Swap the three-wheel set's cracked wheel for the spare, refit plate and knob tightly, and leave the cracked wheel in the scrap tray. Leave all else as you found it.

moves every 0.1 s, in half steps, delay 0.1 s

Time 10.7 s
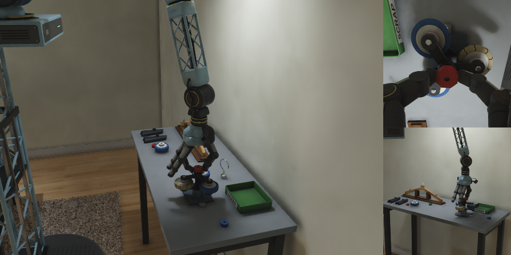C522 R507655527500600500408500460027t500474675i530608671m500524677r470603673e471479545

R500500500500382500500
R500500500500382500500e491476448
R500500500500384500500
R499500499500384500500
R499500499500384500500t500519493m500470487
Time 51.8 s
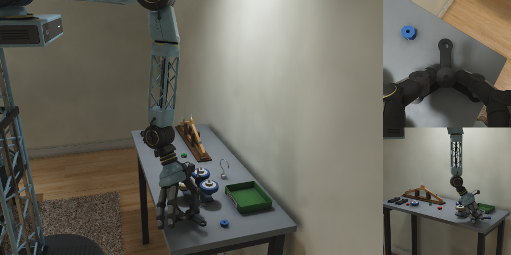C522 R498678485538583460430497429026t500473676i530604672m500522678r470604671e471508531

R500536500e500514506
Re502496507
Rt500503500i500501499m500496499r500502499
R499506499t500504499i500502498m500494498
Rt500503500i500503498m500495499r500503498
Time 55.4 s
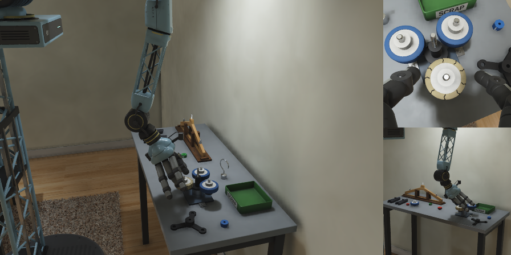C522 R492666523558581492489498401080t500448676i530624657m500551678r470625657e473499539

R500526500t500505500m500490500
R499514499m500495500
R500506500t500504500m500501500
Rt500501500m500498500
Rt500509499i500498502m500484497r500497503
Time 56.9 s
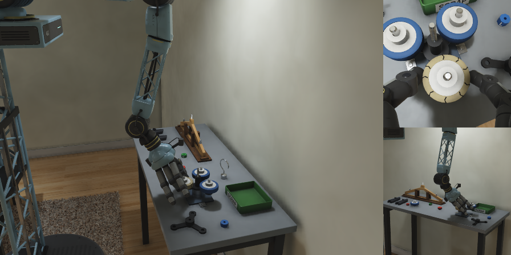C522 R492669523558581492489498401065t500453676i530608670m500542678r470607670e473502539

Ri500511492r500512491
Ri500508493r500509492
Ri500509492r500509492
hold
hold
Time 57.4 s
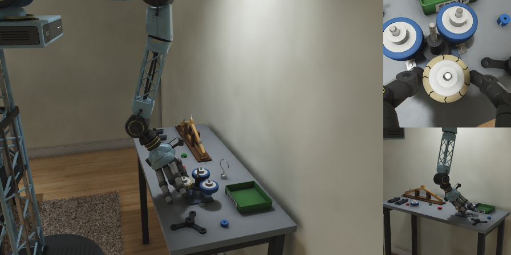C522 R492669523558581492489497401065t500453676i530625657m500542678r470625657e473502539

hold
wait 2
R500486500
R500466500
R500438500
R503422500e495398509
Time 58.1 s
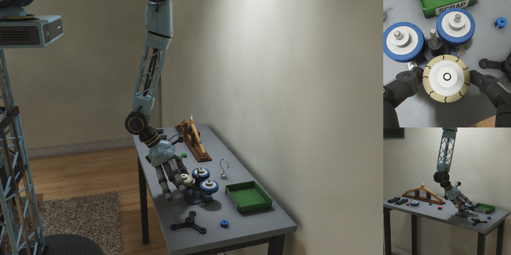C522 R492662523558581492489497401065t500453676i530626656m500542678r470626656e472495538

R520412499500504500500
R542418499500506500500
R575450496500508500500
R599486494500510500500
R609516495500510500500e499490521
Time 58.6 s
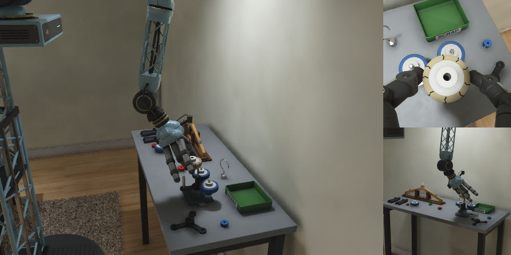C522 R506647522558581489484498401065t500453676i530626656m500542678r470626656e471478541

R607532497500512500500e504512525
R603540498500512500500e506528525
R602544497500512500500e506534525
R600550496500510500500e506546525
R597554496500510500500e505552527
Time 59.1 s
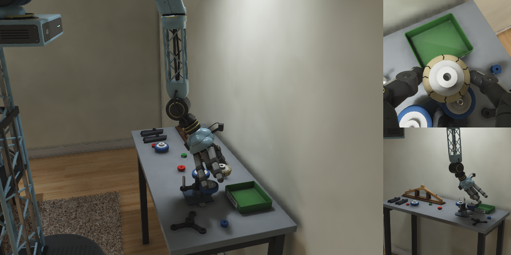C522 R532657521556581483474498403065t500453676i530626656m500542678r470626656e473490546

R593552497500510500500
R583550499500508497500
R565542498500506497500
R547532497
R525516499
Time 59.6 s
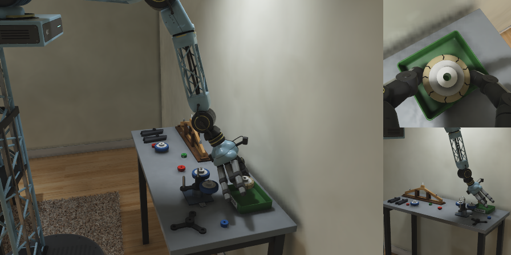C522 R552668521555581480468499405065t500453676i530626656m500542678r470626656e473507551

hold
R500502500
hold
hold
hold
R499502499
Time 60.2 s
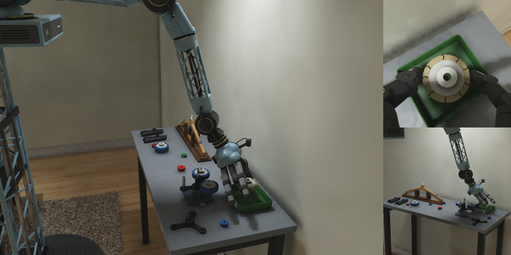C522 R553669521555581480468499405065t500453676i530626656m500542678r470626656e473508551

R500502497
R500502497
hold
hold
hold
R504520501499502501500
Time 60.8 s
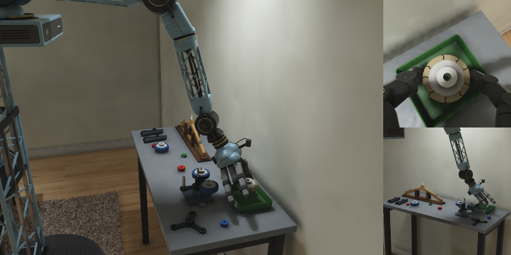C522 R553669520555581480468499405065t500453676i530626656m500542678r470626656e473508550

R507540501
R506554503
R503550500
R500540500
R500528500
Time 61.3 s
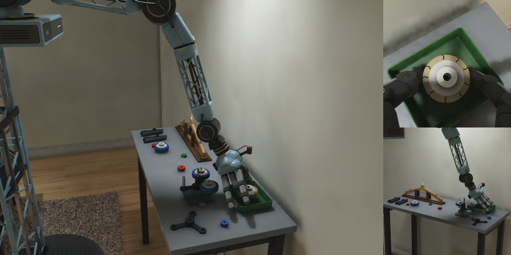C522 R553678520554581479467498406065t500453676i530626656m500542678r470626656e472520552

R501514501
hold
hold
hold
R500502500500498500500t500511499m500482497
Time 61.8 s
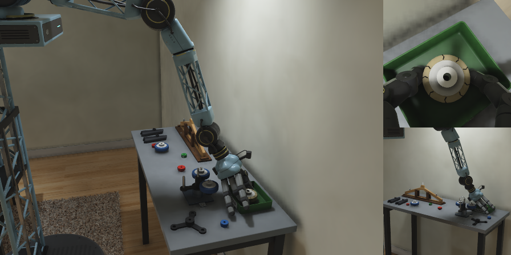C522 R553681520555581479467498406065t500453676i530626656m500542678r470626656e471521552

R500502500500496500500t500504500m500494500
Rt500499500m500501500
hold
R501502499t500499500
R501500499t500499500m500500499
R500486497t500497500m500502500
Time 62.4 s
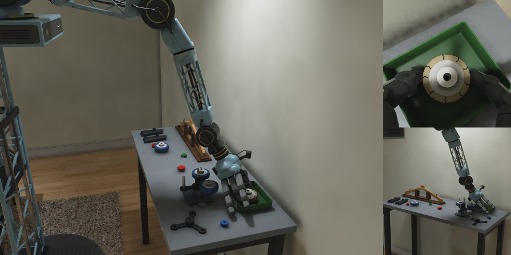C522 R554681521555581480469498405070t500451676i530626656m500544678r470626656e471521551

R500468500t500493500m500508500e507444507
R499440504t500490500i500499501m500511500r500499501
R493422516500498500500t500489500m500512500
R480418539t500489500m500511500
R464428562500496503500t500493500
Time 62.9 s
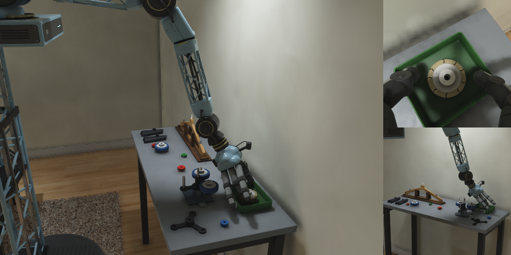C522 R552667522555581481470498405092t500441676i530625656m500556678r470625656e473504553

R452444583500494503500t500497500e495404564
R445462594500494503500
R439478597500494503500
R436486597499494501500
R435492595499494501500e481454581
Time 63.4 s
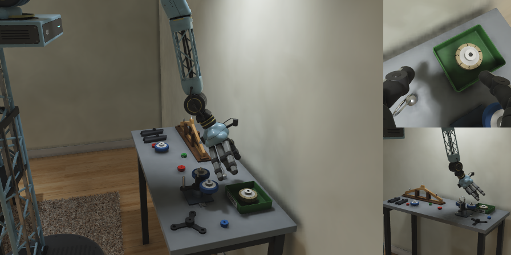C522 R539655544555582483474498403101t500437676i530625656m500561678r470625656e471489570

R434498597501494501500e480462580
R433500594501494501500e478466576
R432504593500492503500e478474570
R428508591499492501500e475476570
R426510590499494501500e472480573
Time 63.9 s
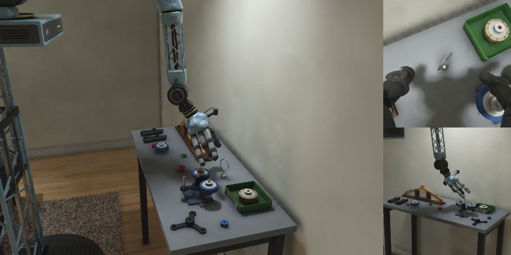C522 R522654568555583487481497402101t500437676i530625657m500561678r470625656e466486589

R426512590500494503500e471484572
R428514588500492503500e470486570
R425518586500492503500e465492575
R425518586500492500500
R423518587500494500500
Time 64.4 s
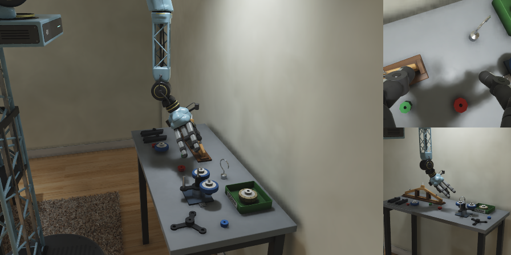C522 R503657591554583490487497401101t500437676i530625657m500561678r470625656e458487608

R423520584500494500500
R420522582500494503500
R419524580500494503500e453500571
R419524580499494501500
R419526577500494500500
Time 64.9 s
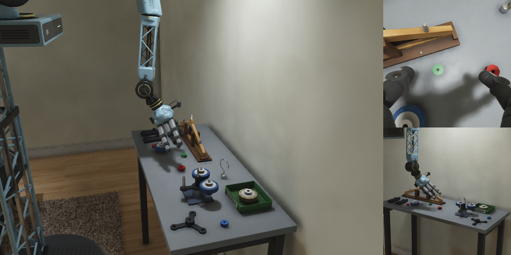C522 R482662612554584493492496400101t500437676i530625657m500561678r470625656e447492626

R420528573500494500500
R425530564
R441528551501496501500e462504544
R459524535e471500531
R479516516500498500500e486492515
